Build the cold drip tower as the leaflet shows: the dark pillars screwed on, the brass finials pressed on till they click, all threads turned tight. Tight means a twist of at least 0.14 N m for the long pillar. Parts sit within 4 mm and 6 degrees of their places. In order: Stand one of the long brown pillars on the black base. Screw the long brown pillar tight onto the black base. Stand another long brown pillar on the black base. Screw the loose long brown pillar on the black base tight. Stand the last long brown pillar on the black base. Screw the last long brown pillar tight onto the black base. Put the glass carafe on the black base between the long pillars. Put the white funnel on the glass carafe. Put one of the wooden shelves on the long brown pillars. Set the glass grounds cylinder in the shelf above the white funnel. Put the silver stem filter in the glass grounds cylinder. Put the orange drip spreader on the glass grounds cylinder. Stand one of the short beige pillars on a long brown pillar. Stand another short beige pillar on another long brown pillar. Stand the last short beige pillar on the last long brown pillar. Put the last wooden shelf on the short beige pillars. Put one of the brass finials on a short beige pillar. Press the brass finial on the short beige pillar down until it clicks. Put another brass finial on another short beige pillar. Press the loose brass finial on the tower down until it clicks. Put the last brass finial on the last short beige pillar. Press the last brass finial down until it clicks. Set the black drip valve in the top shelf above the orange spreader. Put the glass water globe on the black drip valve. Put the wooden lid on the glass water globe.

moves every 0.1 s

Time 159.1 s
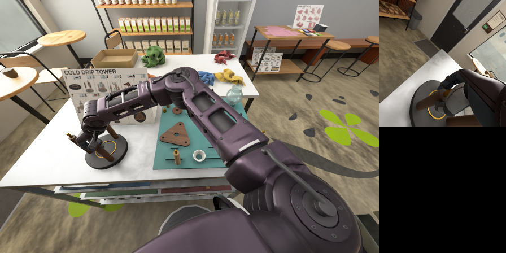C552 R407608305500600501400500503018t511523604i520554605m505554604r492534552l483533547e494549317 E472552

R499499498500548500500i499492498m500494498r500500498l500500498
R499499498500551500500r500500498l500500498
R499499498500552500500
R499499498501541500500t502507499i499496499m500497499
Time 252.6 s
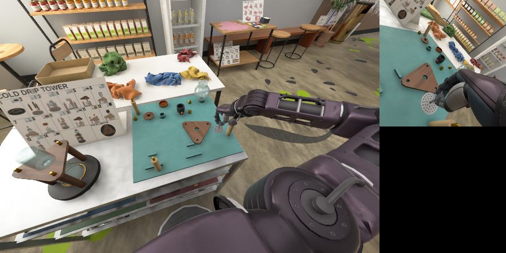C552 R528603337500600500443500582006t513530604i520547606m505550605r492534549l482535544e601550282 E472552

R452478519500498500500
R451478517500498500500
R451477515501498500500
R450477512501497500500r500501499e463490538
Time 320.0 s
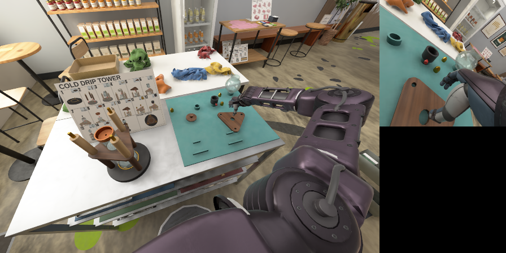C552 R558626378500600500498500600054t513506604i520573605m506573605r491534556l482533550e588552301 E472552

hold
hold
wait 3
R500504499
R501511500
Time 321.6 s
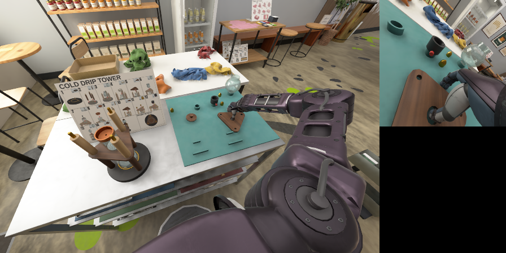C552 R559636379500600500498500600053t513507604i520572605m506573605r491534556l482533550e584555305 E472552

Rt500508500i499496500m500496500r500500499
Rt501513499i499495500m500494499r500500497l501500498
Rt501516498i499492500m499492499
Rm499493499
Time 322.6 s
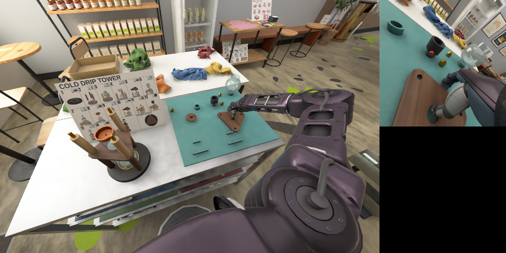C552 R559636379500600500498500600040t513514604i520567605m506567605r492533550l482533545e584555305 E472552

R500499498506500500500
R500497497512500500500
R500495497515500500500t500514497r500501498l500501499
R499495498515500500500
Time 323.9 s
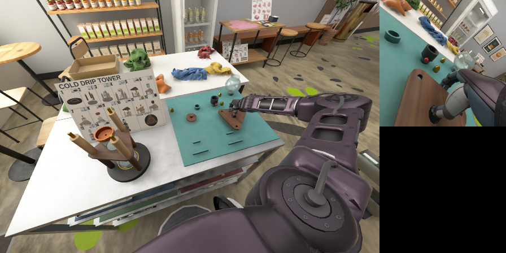C552 R559630378500599512497488599040t512514604i520567605m506567605r492534548l482534543e589554300 E472552

hold
R496493497
R492486495499499500500
R481480490499497500500
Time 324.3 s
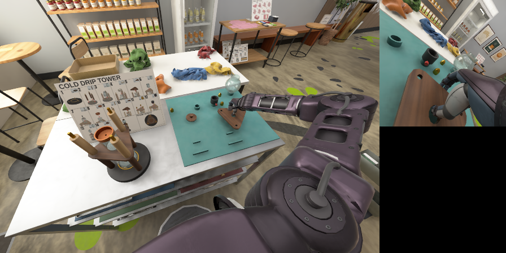C552 R557627377500599511496489599040t512514604i520567605m506567605r492534548l482534543e590554299 E472552

R469478485500494500500
R461477481500492500500
R457476479499492500500
R455476478499491500500e498494504
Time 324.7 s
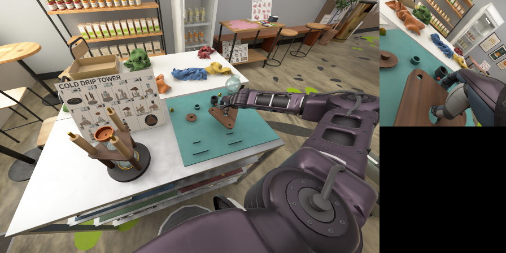C552 R540617369499599511485489598040t512514604i520567605m506567605r492534548l482534543e591552298 E472552

R455477478499491500500e495494507
R454477478499491500500e493495510
R454477478499491500500t502515498r500501499l500501500e491495512
R454477478499491500500e487494514
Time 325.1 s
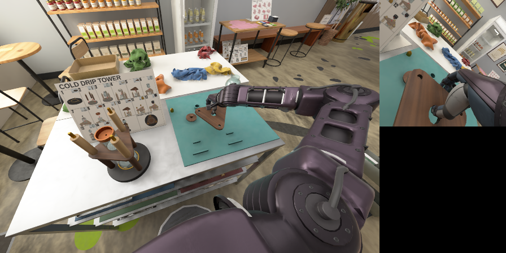C552 R521607359498599510472490595040t513514604i520566605m506567605r492535547l482534543e588550301 E472552

R455477478499491500500e484492515
R455477478499492500500e480489518
R455477478499492500500e478489519
R454476478500491500500
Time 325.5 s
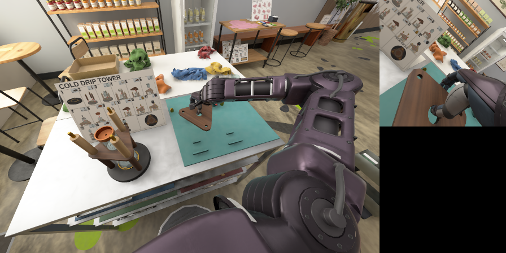C552 R501597350497600509460490591040t513514605i520566605m506567605r492535547l482535543e580545309 E472552

R455476478500491499500
R455476478499491500500
R455477478499491500500
R455477478500491500500e463482516
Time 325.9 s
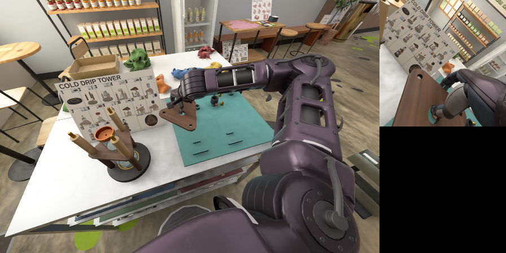C552 R482587341496600508448491585040t513514605i520566605m506567605r492535547l482535543e566540318 E472552

R455476478500491500500e462478513
R455476477499491500500e461478510
R455477477499492500500e460474506
R455476478499492500500e460473503
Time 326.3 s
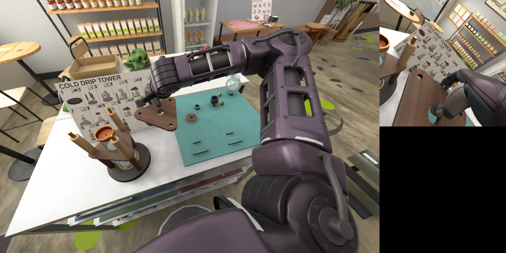C552 R463577331496600507438492578040t513514605i520566605m506567605r492535547l482535543e549530322 E472552

R455476478500491500500e460478501
R456477478500491500500e461483499
R456477478500491500500e461485497
R455478477499491500500e460487495
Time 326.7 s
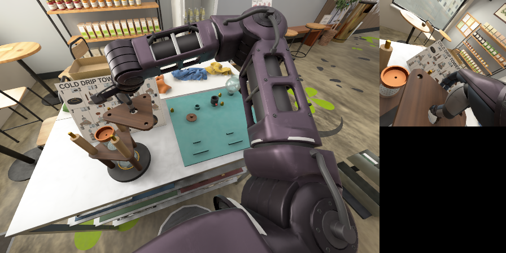C552 R444567322495600505428493569040t513514605i520566605m506567605r492535547l482535543e531521322 E472552

R454481477499491500500e459489493
R455486477500491500500e460493492
R459490479500492501500e463496491
R467493483500494501500
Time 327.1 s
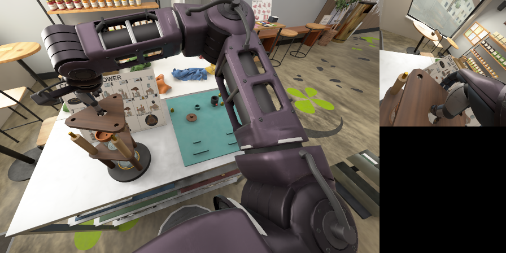C552 R426562313495600504420494559040t513514605i520566605m506567605r492535547l482535543e514518318 E472552

R475495486500495501500
R484496491500497500500
R491498495500498500500
R496499497
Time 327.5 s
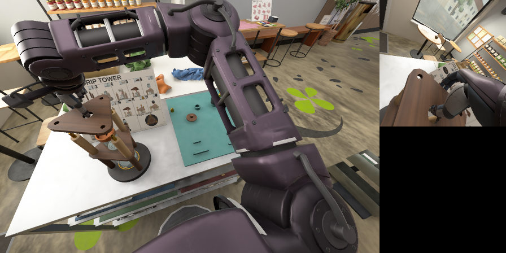C552 R420561310495600504417494556040t513514605i520566605m506567605r492535547l482535543e507518316 E472552

R499499498
hold
hold
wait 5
R501505499501500499500
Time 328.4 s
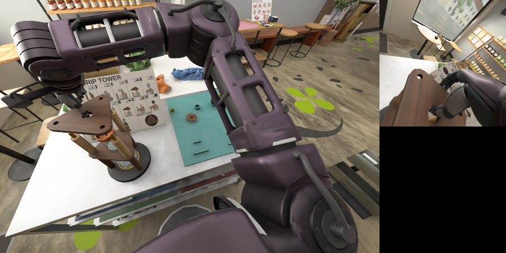C552 R420561310495600504417493556040t513514605i520566605m506567605r492535547l482535543e506518316 E472552

R502512499501500498500
R502516498
R501517498500499499500
R500514499
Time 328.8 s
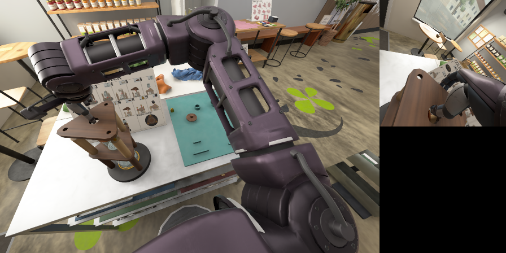C552 R420568310497600504417495555040t513514605i520566605m506567605r492535547l482535543e506521317 E472552

R500510499500500499500
R500510498
R500512498
R500511498
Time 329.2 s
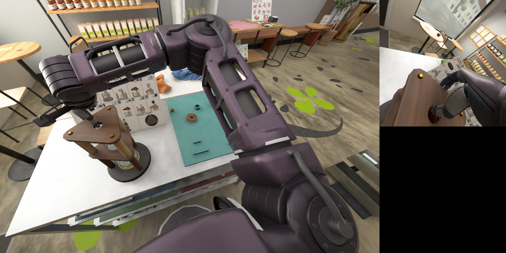C552 R420573310497600504417495555040t513514605i520566605m506567605r492535547l482535543e505523318 E472552

R500508499e499501500
R499504499
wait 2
Rt500511498i499494499m500495499r500501500
Rt500504500i500498500m500498500
Rt500499500i500501500m500501500r500499500
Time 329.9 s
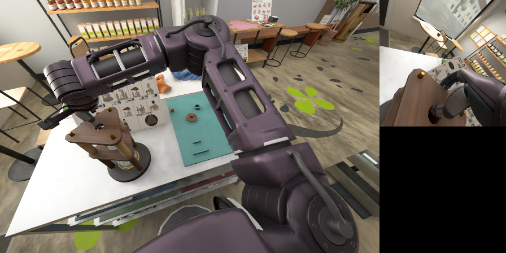C552 R420575310497600504417495555042t513512605i520567605m506567605r492535547l482535543e505524318 E472552

R500500499t500497500i500503500m500503500r500499500
Rt500495500i500505500m500505500
Rt500492500i500507500m500507500r500500503l500500501
Rt500494500i500504500m500504500r500499503l500498504
Rt500497500i500501500r500499506l500499503
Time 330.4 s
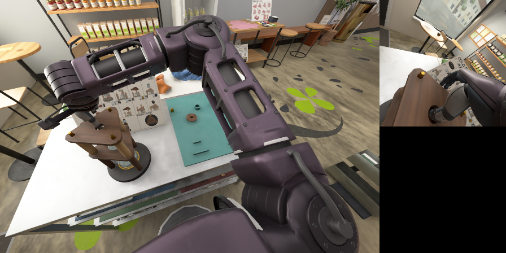C552 R420575310497600504417495555055t513506605i520573605m506573605r492534550l482534545e505524318 E472552

hold
Rr500499503l501499502
Rr500500502l501499503
Rr500500502
R500498498
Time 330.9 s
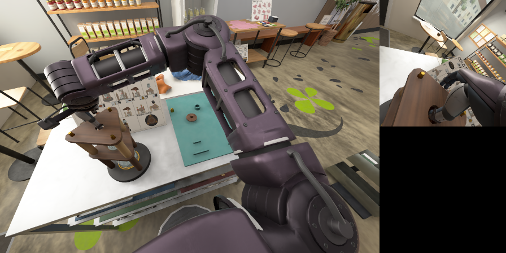C552 R420575310497600504417495555055t513505605i520573605m506573605r492533554l482532549e505524318 E472552

R500493498l500500501
R500486500
R503480504500501500500
R507478510500502500500t500504500i500495500m499495500
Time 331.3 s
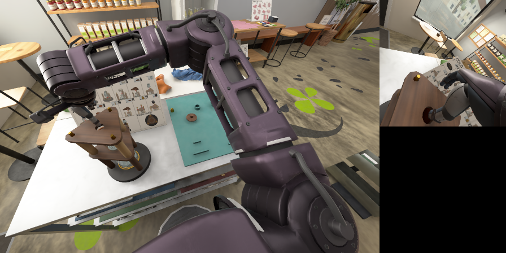C552 R421569311497600504417495556055t513505605i520573605m506573605r492534555l482532550e506522317 E472552

R514485522500503500500
R521494534500505500500t500504500i500495500m500495500
R527501542499506500500t500504500i500495500m500495500e529504509
R529505545499507499500t500504500m500495500
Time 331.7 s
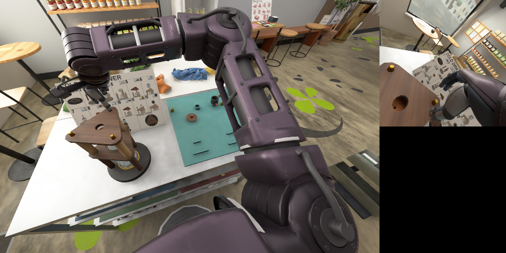C552 R429566324497600504421496561045t513510605i520567605m505568605r492534555l482532550e516522320 E472552

R529506546499507499500t500504500
R528507546500507499500t500501500m500499500
R528507545500507500500t500505500i500496500m500498500
R529507545500507500500t499500500i500499500m500500501e521510504
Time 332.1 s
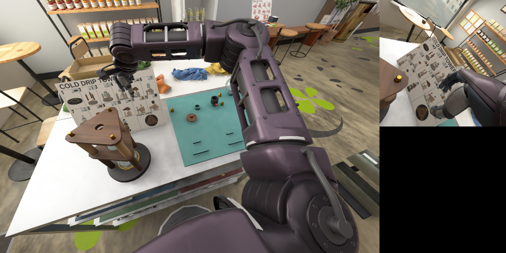C552 R442569345498600502428497569038t513513605i520564605m505564605r492534555l482532550e527527323 E472552

R529507545500507499500t500506499i500497500m500497500e517507502
R528506545499507499500t499500500i500502500m500501500e513508502
R528506545499507500500e512509502
R528507545500507500500t500498500
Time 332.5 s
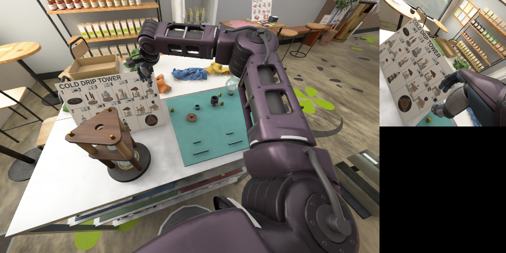C552 R454572365499600501436499576035t512515605i520563605m505564605r492534555l482532550e534530324 E472552

R528508544500507499500
R525511540500507499500
R519519530500505500500
R511528518501503500500
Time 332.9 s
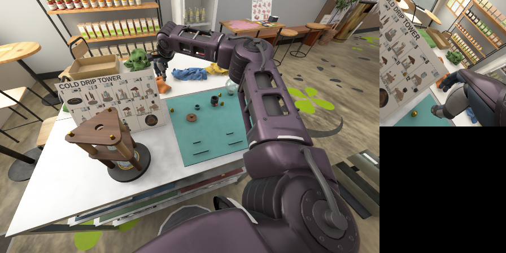C552 R465578383500600499443500582037t513514604i520564605m505565605r492534555l482532550e534536325 E472552

R506540509
R503550503e500522503
R502555501500501500500e498524502
R501554501e494525502
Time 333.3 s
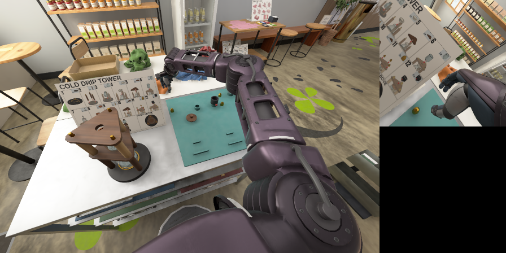C552 R467599386500600500444500583037t513514604i520564605m505565605r492534555l482532550e534546326 E472552

R501552501
R501548501
R500539500
R501529500
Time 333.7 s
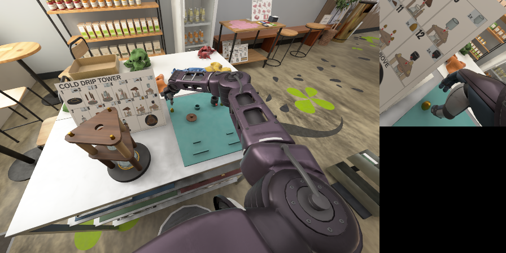C552 R468619387500600500444500583037t513514604i520564605m505565605r492534555l482532550e530557326 E472552

R500518500
R500509499
R500503499
R500501499
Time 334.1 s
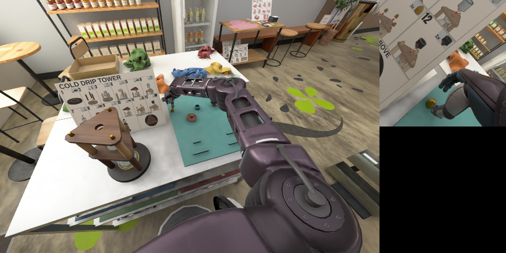C552 R468625387500600500444500583037t513514604i520564605m505565605r492534555l482532550e529560326 E472552

hold
hold
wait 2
R500498499
hold
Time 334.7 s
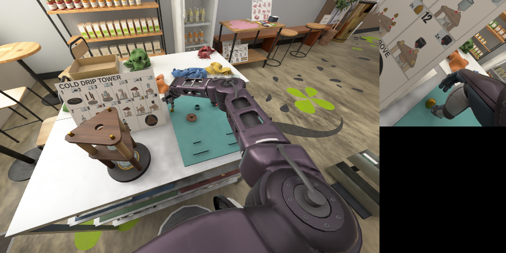C552 R468625387500600500444500583037t513514604i520564605m505565605r492534555l482532550e529560326 E472552

hold
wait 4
R501504498500501499500
R502511499
R501518499
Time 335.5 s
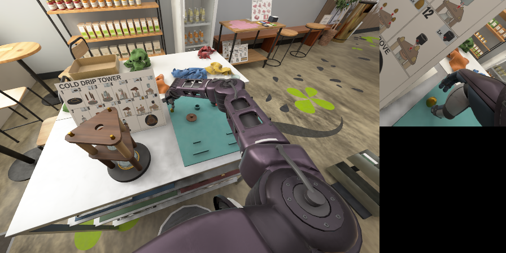C552 R468627387501600500445501584037t513514604i520564605m505565605r492534555l482532550e528561326 E472552

R500522499t500506500i500494500m500494500
R500519498t500512500i500488500m500488500
R500512498t500512500i500488500m500488500
R500505499t500506500i500494500m500494500
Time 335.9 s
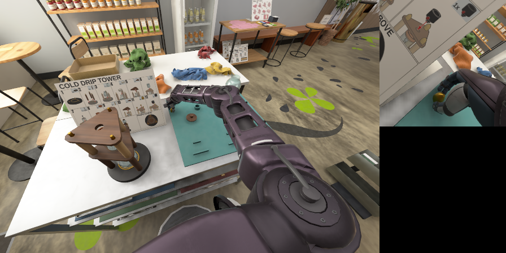C552 R469635387501600500445501584019t513523604i520555606m505555605r492534555l482532550e526566324 E472552

Rt500504499i500497499m500498499
Rt501509497i499497498m500497498r500500498l500501498
Rt501512496i499495498m500495497l501500498
Rm500495498r500500497
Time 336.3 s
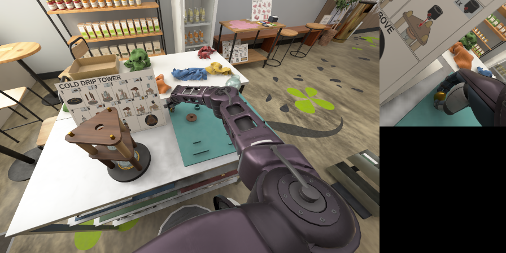C552 R469636387501600500445501584015t513526604i520553605m505554605r492534554l482533548e526567324 E472552

Ri499494499m500494498l501500498
Rr500500498
Rr500500498l500500498
R500498499r500500498l500500498
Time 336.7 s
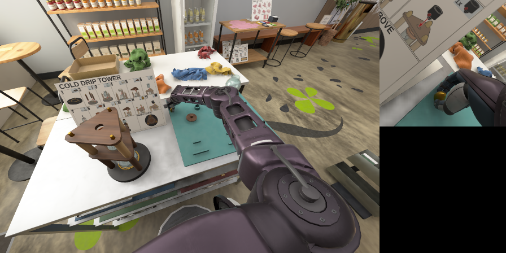C552 R469636387501600500445501584014t513526604i520553605m505554605r492533552l483533546e526567324 E472552

R500493499
R499485498t500508498i499495499m500495499r500500498l500501498
R499472497r500500498e509480504
R499459498e512474504
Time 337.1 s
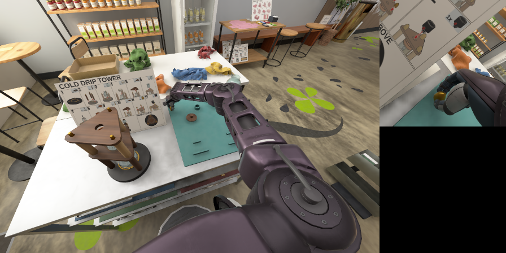C552 R468629387501600500445500584015t513526604i520553606m505554605r492533549l482534544e528562325 E472552

R498450496t500509498i500495498m500495498r499501499l500501499e513470503
R498446496500499500500t501511497e512469502
R497445495t501513496i499494498m500494497
R497445495r500501499
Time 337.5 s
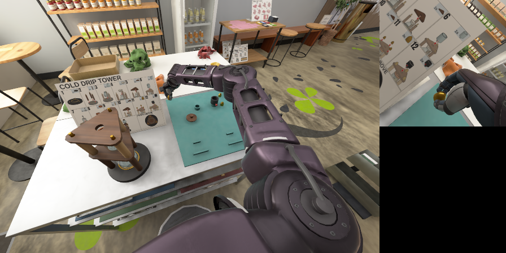C552 R468608386500600500444500583014t513526604i520552605m505553605r491534548l482535543e533550327 E472552

R497445495500499500500t501514496i499493498m500493497
R496448493500498500500i499493498r500501499
R490456485500496500500
R484465476499494500500e500480497
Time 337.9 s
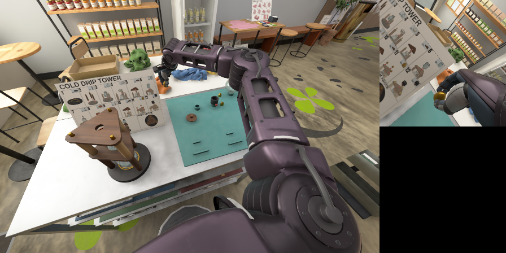C552 R466586383500600501442500581014t513526604i520552605m506553605r492535547l482535543e535540326 E472552

R478475467499492500500e499482497
R474481459500490500500
R471483455500489500500
R471483455500489500500
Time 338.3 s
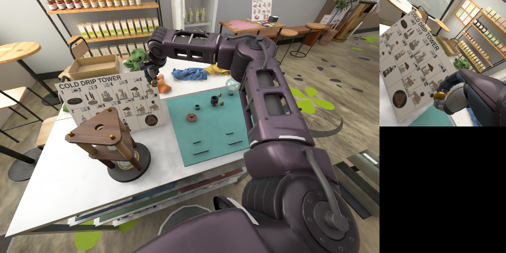C552 R455576367500600501431500572014t513526604i520552605m506553605r492535547l482535543e534533325 E472552

R471484455499489500500
R471484455499489499500e486488497
R471484455500489500500e484486496
R471484455500489500500e482488496
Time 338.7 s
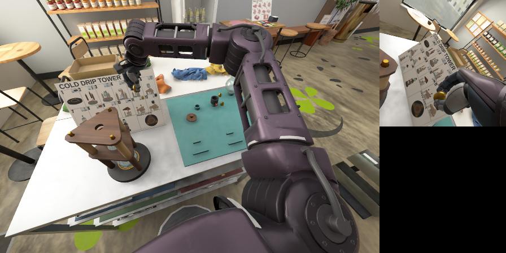C552 R443569348500600501420500560014t513526604i520552605m506553605r492535547l482535543e528528324 E472552

R471484455499489500500e479488495
R471485455499489500500
R470488454500489500500
R470490453500488500500
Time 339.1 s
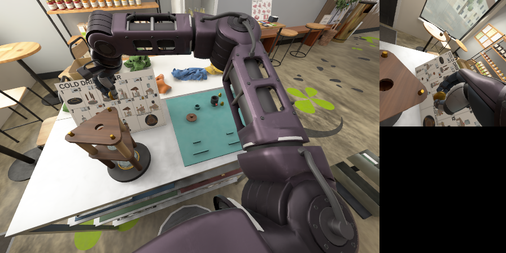C552 R431563328501600500411501546014t513526604i520552605m506553605r492535547l482535543e518523321 E472552

R470493453500488500500
R471496454500489500500e472493490
R472497456500489500500e471495489
R474497459500490500500e473497489
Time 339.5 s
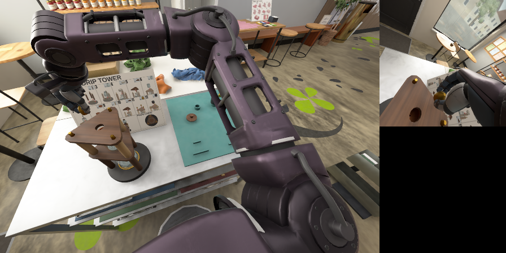C552 R418561309501600501405501530014t513526604i520552605m506553605r492535547l482535543e506521317 E472552

R479498467499492500500e478498490
R484498476499494501500
R490499484500496501500
R495500490
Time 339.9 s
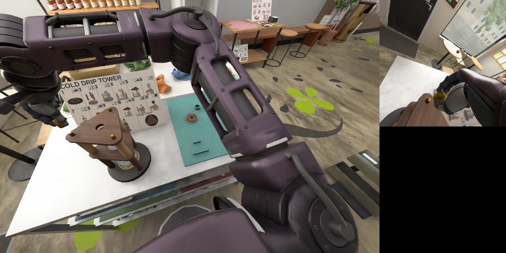C552 R411561298501600500402501521014t513526604i520552605m506553605r492535547l482535543e498520313 E472552

R498499495500499500500
Rt502514496r500501499l500501500
hold
R500500499
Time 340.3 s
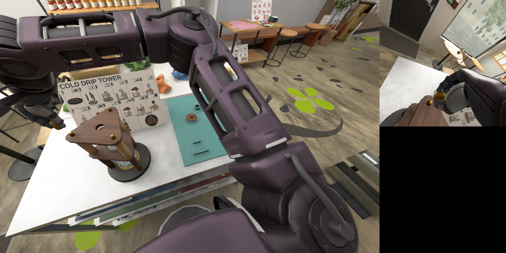C552 R411561297501600500402501520014t513526604i520552605m506553605r492536547l482535543e498520313 E472552

hold
hold
R500500499
R500501499t501511497m499494498
Rt501509497i499495498m499495498
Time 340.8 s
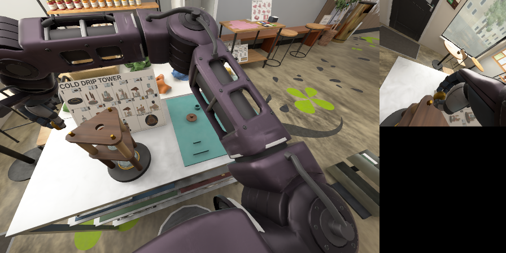C552 R411561297501600500402501520014t513526604i520552605m505553605r492536547l482536543e498520313 E472552

hold
hold
hold
hold
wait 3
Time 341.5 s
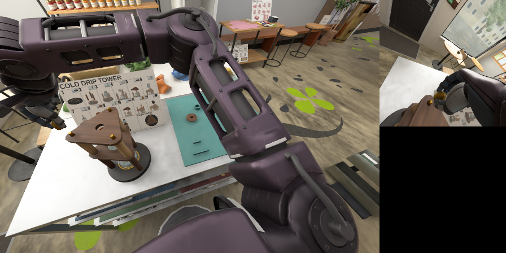C552 R411561297501600500402501520014t513526604i520552605m505553605r492536547l482536543e498520313 E472552

R501505499501500501500
R502510499
R502514499
R501515499
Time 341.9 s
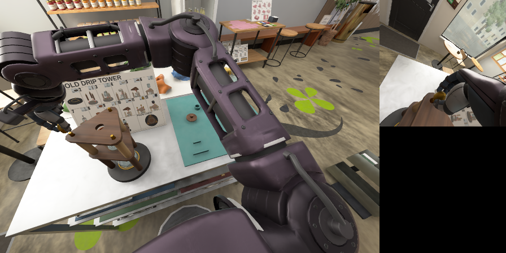C552 R411566297500600501402500520014t513526604i520552605m505553605r492536547l482536543e498522314 E472552

R500513499
R500510499
R500508499
R500506498
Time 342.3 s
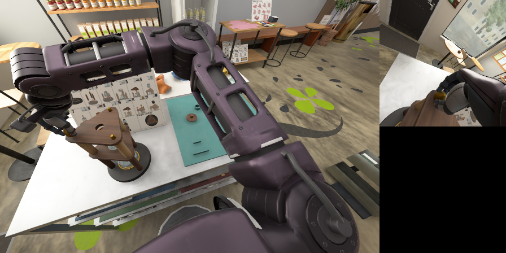C552 R411570297500600501402500520014t513526604i520552605m505553605r492536547l482536543e498525315 E472552

R500504498
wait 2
Rt500508498i499496499m500496499
Rt500503500i500499500m500499500
R499500499t500499500i500501500m500501500
Rt500497500i500503500m500503500
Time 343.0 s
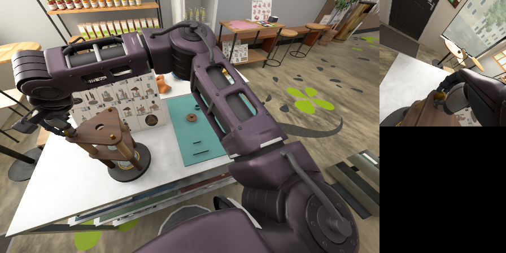C552 R411571297500600501402500520016t513524604i521553605m505554605r492536547l482536543e498525315 E472552

R500500499t500496500i500504500m500504500
hold
Ri500503500r500500501l500500501
Rt500498500i500502500m500502500r500499503l500498502
Ri500502500r500498506l501498505
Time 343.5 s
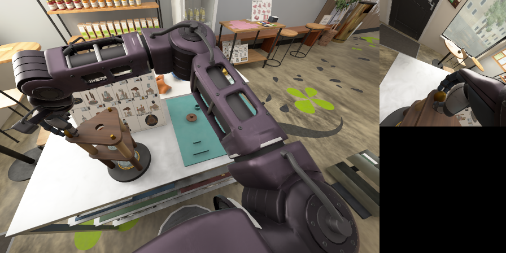C552 R411571297500600501402500520024t513521604i520557605m505558605r492536548l482535544e498525315 E472552

Rr500499504l500499503
R500499499l501498503
R500496499m501500500r500500502l500499502
R499491499l501499502
